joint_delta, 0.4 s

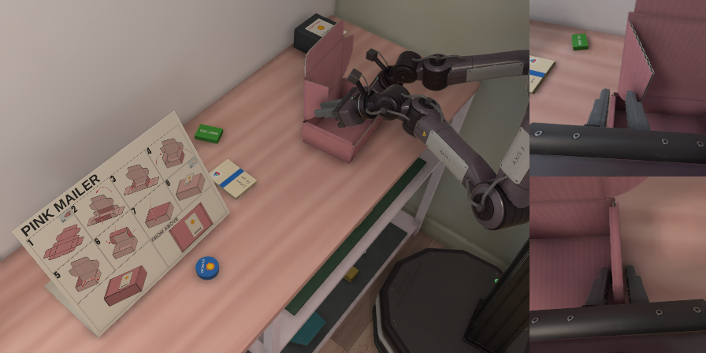R joints 1 5 -28 80 20 -50 8, 522 -116 23, 54 -4 -84, 2 -100 6, 22. L joints -3 13 -37 97 33 -35 10, 542 104 141, 84 1 -54, 1 -100 0, 22. Torso joints 931. Base. Camera 108 1020 1076, 36 -53 -77, -83 -56 0

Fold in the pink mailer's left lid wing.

R509494486457517544510500 L585433500382482508504501 T499 B500500500
